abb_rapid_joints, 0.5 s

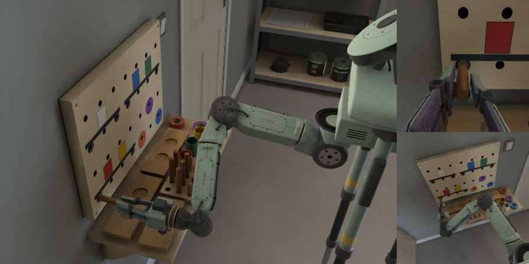R joints -4 106 -120 105 16 -100 122, 793 363 141, 100 0 0, 0 -100 0, 22. Torso joints 568. Base. Camera 311 1156 1100, 24 -76 -60, -95 -31 2
MoveAbsJ [-3.8,105.8,-119.7,104.6,15.9,-99.7,122.5], vmax, fine, tool0;
g_MoveTo 21.7;
Set_torso [567.5];
Set_base [0.0,0.0,0.0];

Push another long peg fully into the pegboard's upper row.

MoveAbsJ [-3.9,105.7,-119.2,106.5,15.9,-101.7,122.5], vmax, fine, tool0;
g_MoveTo 31.1;
Set_base [-0.1,0.0,0.0];
